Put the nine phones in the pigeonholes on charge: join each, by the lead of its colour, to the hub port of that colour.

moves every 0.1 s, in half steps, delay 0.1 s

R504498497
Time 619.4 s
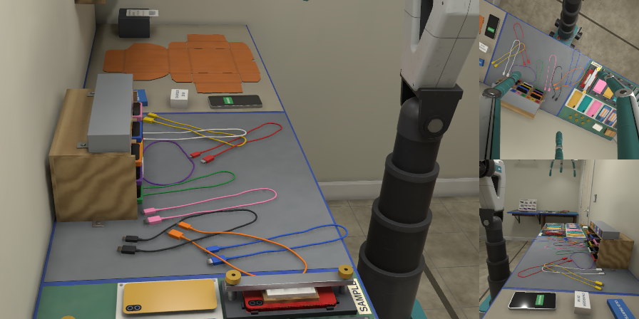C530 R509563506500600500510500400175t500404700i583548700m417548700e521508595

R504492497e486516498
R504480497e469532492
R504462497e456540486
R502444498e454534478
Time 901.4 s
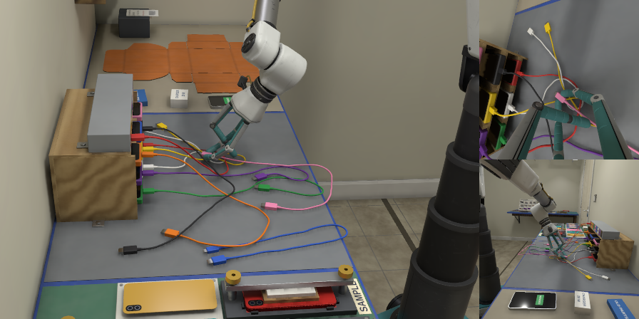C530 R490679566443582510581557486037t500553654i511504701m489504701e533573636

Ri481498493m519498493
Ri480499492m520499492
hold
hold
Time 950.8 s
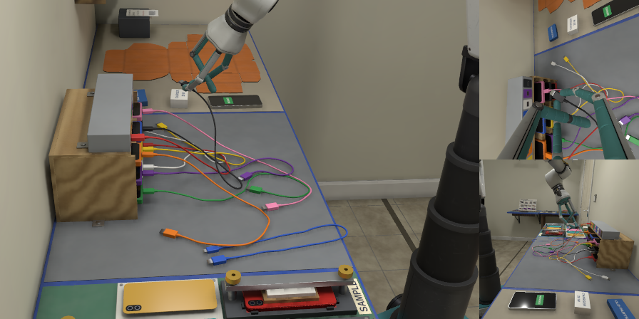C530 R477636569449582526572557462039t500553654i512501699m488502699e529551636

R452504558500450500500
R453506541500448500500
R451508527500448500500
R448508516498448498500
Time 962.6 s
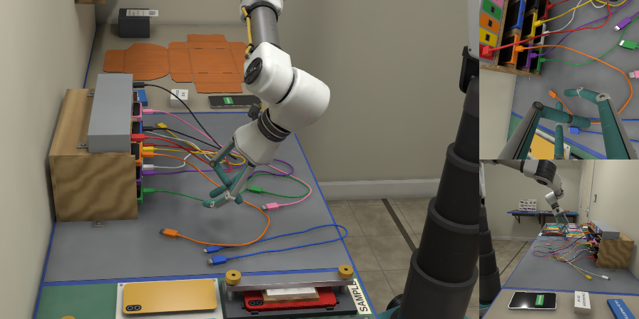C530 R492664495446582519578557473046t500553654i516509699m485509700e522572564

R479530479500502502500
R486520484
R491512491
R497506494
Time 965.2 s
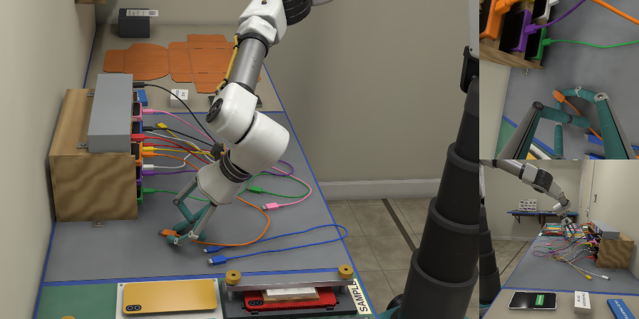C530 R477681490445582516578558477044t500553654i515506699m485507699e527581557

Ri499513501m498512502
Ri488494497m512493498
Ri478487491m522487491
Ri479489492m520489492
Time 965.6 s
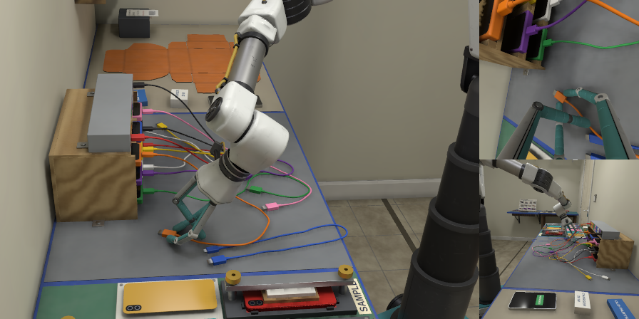C530 R477682490445582516578558477040t500553654i513505700m487505699e528581557

Ri482497493m518498493
Ri482501495m517501495
hold
hold
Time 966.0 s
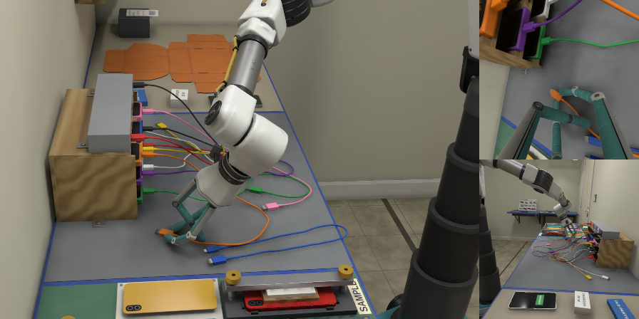C530 R476683490445582516578558477038t500553654i512500698m487500698e528581557

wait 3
R506492499
R506484501
R510472501
R512460500500502500500
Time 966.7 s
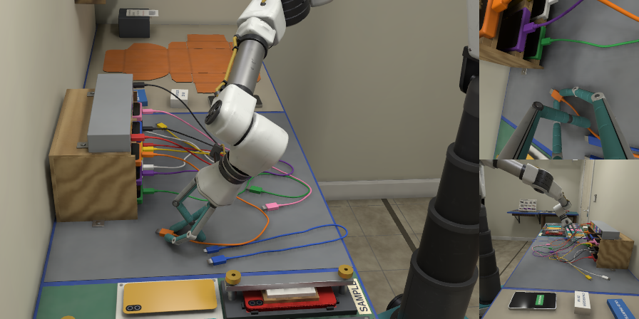C530 R477682490445582516578558477039t500553654i512501699m487502698e527580558

R514444502
R517432504500504500500
R520422509500506500500e479456519
R522414515500508500500
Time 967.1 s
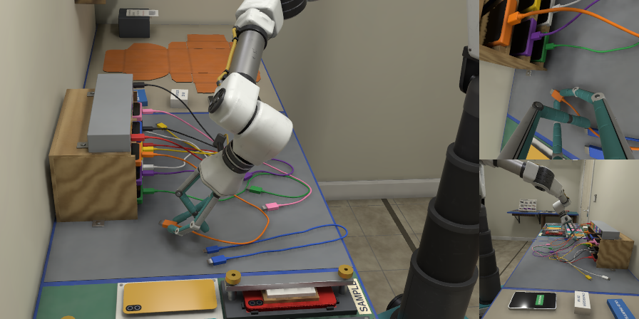C530 R478676490445582517578558477039t500553654i512502699m487502698e525577559

R526406523500510500500
R529400530500512500500
R529398534500512500500
R528396540500512500500
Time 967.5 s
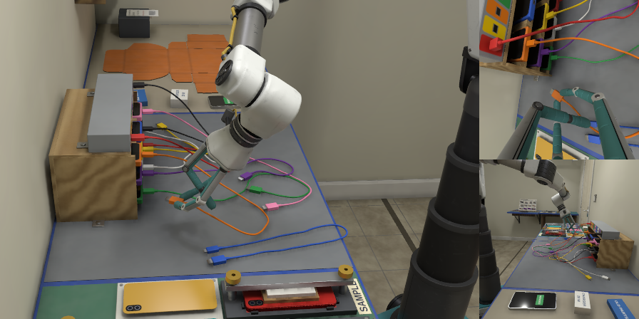C530 R481663493446582518577557473039t500553654i512502699m487502698e522570563

R523402549502510500500
R515408560502508500500
R505420574502504500500
R498432585502500500500
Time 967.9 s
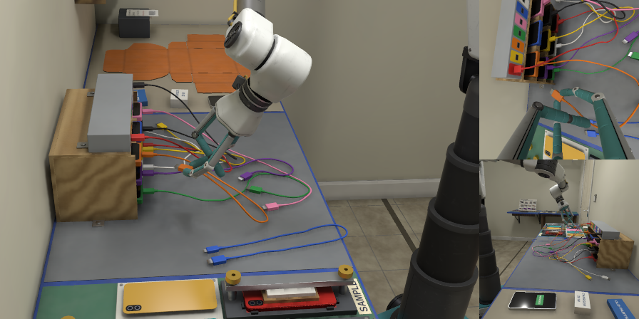C530 R485648500447582521576557469039t500553654i512502699m487502698e519563570

R490442595500494500500
R484452597500490500500
R473462595500480500500
R462474588502472500500
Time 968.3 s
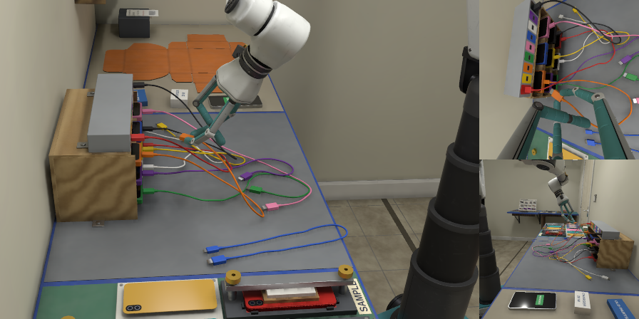C530 R483638515446582519577557471039t500553654i512502699m487502698e516556590

R454488575502462500500e509474618
R448500560502456500500
R442508545502454500500
R440512533502452498500
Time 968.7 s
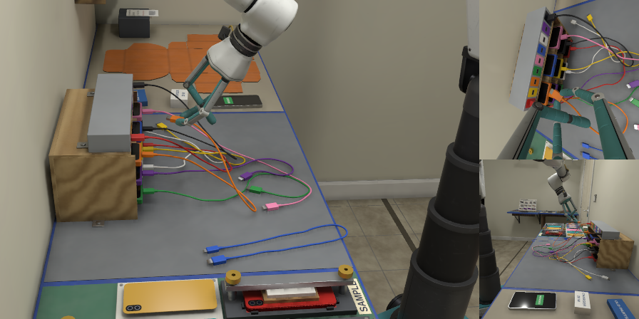C530 R476636526444582510581557486039t500553654i512502699m487502698e518552607

R442510517501460496500
R448508504501468494500
R459506494501476494500
R468504489501484494500
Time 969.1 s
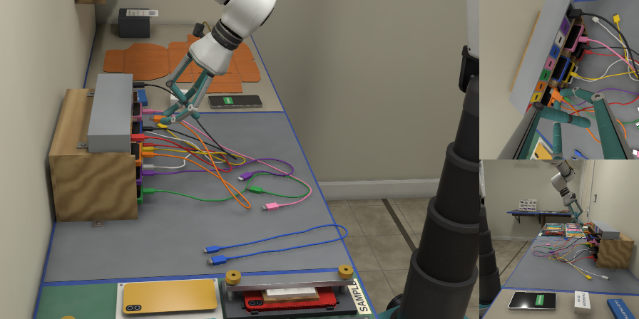C530 R468638529444583500583556502039t500553654i512502699m487502698e519552613

R478502489501488496500
R486500490
R493500493500496498500
hold
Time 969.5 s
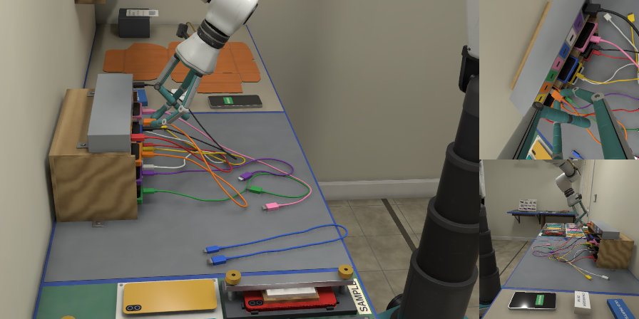C530 R463639527447585496584553509039t500553654i512502699m487502698e519552613

hold
hold
hold
R500498498501500504500
R497498496501502506500
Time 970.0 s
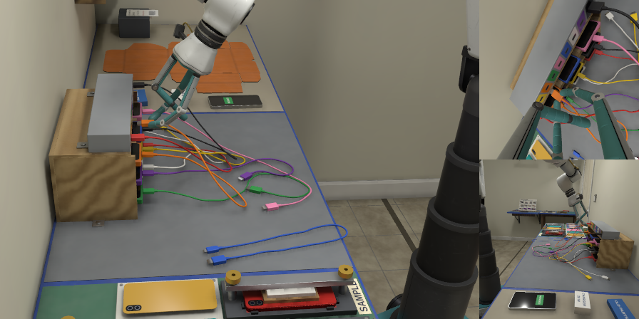C530 R463640527448585496584553509039t500553654i512502699m487502698e519552613

R493498497
R492498497
R492498497
R493496497500500502500
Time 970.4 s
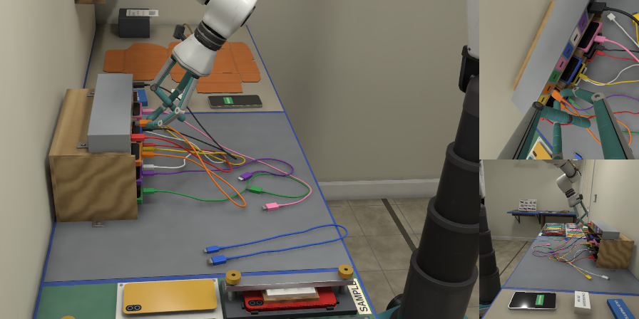C530 R461640526446584496583555509039t500553654i512502699m487502698e519553612

R495496497
R496496499
R496496499
R494498499
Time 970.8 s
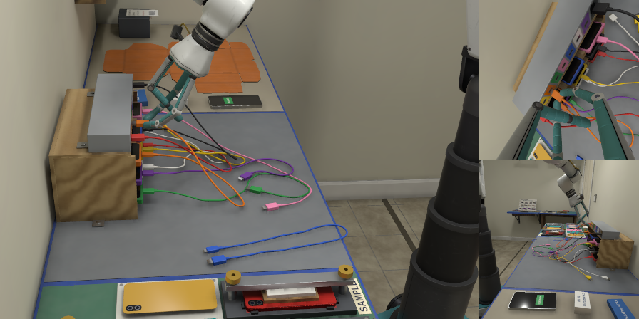C530 R460640526445583496583555509039t500553654i512502699m487502698e519553612

R494496499
R492496497
R492496497
R490496497
